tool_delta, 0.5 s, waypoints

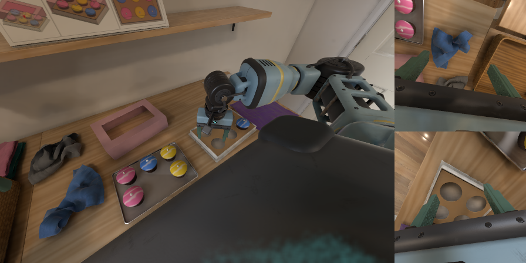R 56 402 312, 0 100 1, -99 0 14, 84. L -416 253 47, 0 100 0, -81 0 -58, 110. Base. Head -35 50. Camera 510, 0 77 64, 100 0 0

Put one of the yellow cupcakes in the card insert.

R616611513499501505500 L500500500 B500500500
